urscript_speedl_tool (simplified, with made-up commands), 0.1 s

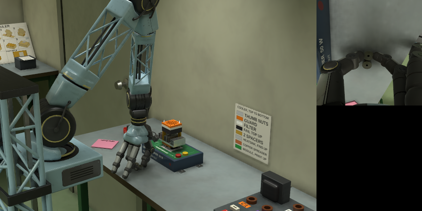R -79 873 1873, 0 100 0, -71 0 -71, 18, tips 0 -24 175, 30 104 173, 0 17 177, -30 108 170. Camera 896, 0 32 95, 100 0 0

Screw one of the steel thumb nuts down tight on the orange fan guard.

speedl(in_tool([0.000, 0.000, -0.050, 0.00, 0.00, 0.00]), a=5)
rq_move(250)
set_thumb([0.000, 0.000, 0.000])
set_index([0.000, 0.000, 0.000])
set_middle([0.000, 0.000, 0.000])
set_ring([0.000, -0.040, 0.025])
